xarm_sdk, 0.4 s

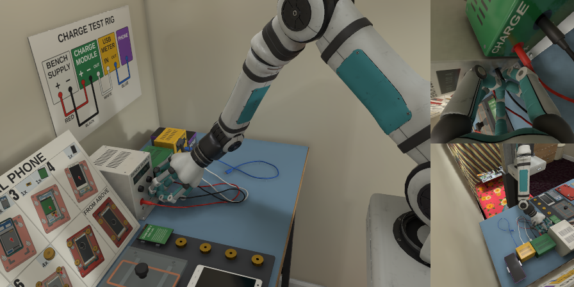R 702 -172 43, 69 34 -64, -72 33 -61, 1, tips 0 -1 128, 14 -5 146, 9 10 132, -9 6 133, -18 -6 147. Base. Camera 272 520 647, 30 -81 -50, -94 -33 -4
arm.set_servo_cartesian([701.9, -172.5, 43.0, -136.2, 28.0, -90.1])
arm.set_gripper_position(5)
arm.move_thumb(0.0, -1.1, 128.3)
arm.move_index(13.7, -4.5, 146.1)
arm.move_middle(8.8, 10.0, 131.6)
arm.move_ring(-9.1, 6.1, 132.5)
arm.move_little(-18.0, -5.8, 146.7)
base.move(0.0, 0.0, 0.0)

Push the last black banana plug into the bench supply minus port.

arm.set_servo_cartesian([709.4, -173.1, 43.0, -136.1, 28.0, -90.2])
arm.set_gripper_position(0)
arm.move_thumb(0.0, 2.1, 126.1)
arm.move_index(13.6, -4.4, 146.1)
arm.move_middle(3.6, 4.4, 127.4)
arm.move_ring(-1.0, 1.0, 126.7)
arm.move_little(-18.2, -5.8, 146.8)
